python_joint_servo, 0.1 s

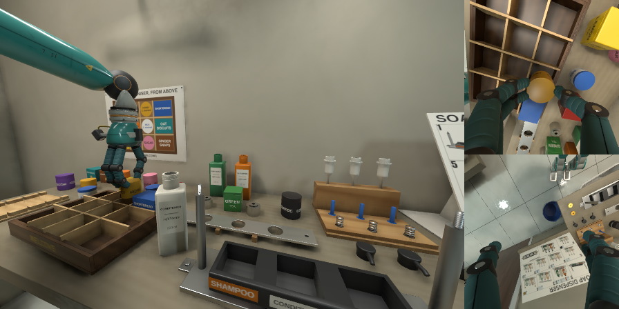R joints 136 69 -92 67 118 -115 -61, 476 -305 427, 0 1 -100, 0 100 1, 126, tips 0 -75 146, 12 74 147, -12 74 147. L joints 81 119 -86 113 -75 71 45, 308 525 98, 0 0 -100, 82 57 0, 36, tips 0 27 145, 12 -26 146, -12 -27 146. Torso joints 470. Base. Head 40 8. Camera 178 60 220, 76 64 -14, 64 -77 0
right.servo_j([2.379, 1.212, -1.600, 1.167, 2.062, -2.004, -1.057])
right.gripper.move(0.126)
right.move_thumb(0.000, -0.075, 0.146)
right.move_index(0.012, 0.074, 0.147)
right.move_middle(-0.012, 0.074, 0.147)
left.servo_j([1.420, 2.077, -1.507, 1.970, -1.316, 1.231, 0.779])
left.gripper.move(0.036)
left.move_thumb(0.000, 0.027, 0.145)
left.move_index(0.012, -0.026, 0.146)
left.move_middle(-0.012, -0.027, 0.146)
torso.move(0.470)
base.move(0.000, 0.000, 0.000)
head.move(0.700, 0.141)

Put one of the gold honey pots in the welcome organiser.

right.servo_j([2.378, 1.211, -1.600, 1.166, 2.062, -2.004, -1.058])
left.servo_j([1.401, 2.067, -1.522, 1.969, -1.326, 1.198, 0.781])
left.gripper.move(0.022)
left.move_thumb(0.000, 0.008, 0.139)
left.move_index(0.012, -0.011, 0.142)
left.move_middle(-0.012, -0.012, 0.142)
